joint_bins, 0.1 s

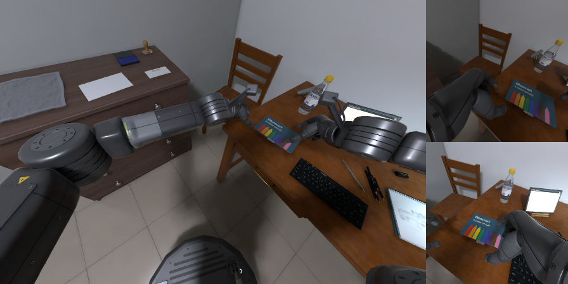R joints 53 102 -40 139 48 -67 122, 463 -398 115, 38 24 -89, 54 -84 0, 53, tips 15 0 124, 15 93 125, 7 43 74, -10 40 66, -22 39 60. L joints 98 -3 -87 75 -131 41 -84, 576 -279 94, -15 -70 -70, -98 20 0, 31, tips 15 -15 124, 15 -78 125, 6 -43 74, -10 -40 66, -21 -39 60. Torso joints 89. Camera 240 -24 475, 54 -20 -82, -23 -97 8

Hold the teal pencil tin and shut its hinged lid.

done
